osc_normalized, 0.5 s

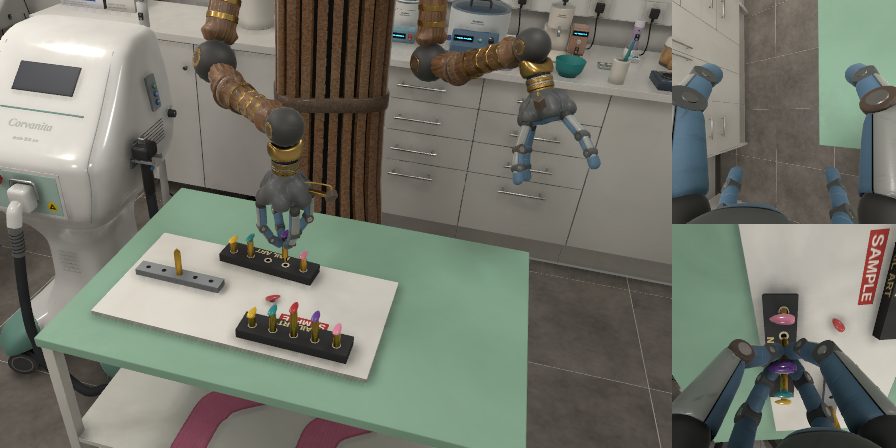R 623 -173 900, 0 0 -100, 32 -95 0, 9, tips 0 -13 178, 14 0 178, 0 15 178, -15 0 178. L 625 440 1079, 54 19 -82, 31 -95 -2, 195, tips 0 110 179, 110 0 179, 0 -110 179, -110 0 179. Base. Camera 1797 -212 1721, -83 11 -55, 10 99 4

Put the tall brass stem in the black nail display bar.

[-0.004, 0.004, -0.076, 0.000, 0.004, -0.113, 1.00, 0.000, 0.000, 0.000, 0.000, 0.000, 0.000, 0.000, 0.000, 0.000, 0.000, 0.000, 0.000, 0.000, 0.000, 0.000, 0.000, 0.000, 0.000, -1.00, 0.000, 0.000, 0.000, 0.000, 0.000, 0.000, 0.000, 0.000, 0.000, 0.000, 0.000, 0.000, 0.000, 0.000, 0.000]
